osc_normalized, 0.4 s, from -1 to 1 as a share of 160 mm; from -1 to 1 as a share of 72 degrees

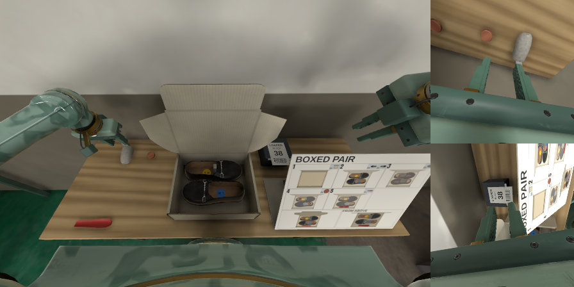R 355 -340 1128, 33 -4 -94, -94 -11 -33, 20. L 454 356 957, 26 1 -97, -9 100 -1, 38. Base. Head 0 53. Camera 136 0 1376, 60 0 -80, 0 -100 0

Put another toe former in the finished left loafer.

[0.000, 0.000, 0.000, 0.000, 0.000, 0.000, 0.64, 0.354, 0.362, -0.122, 0.006, 0.001, 0.016, 0.31, 0.000, 0.000, 0.000, 0.000, 0.000]
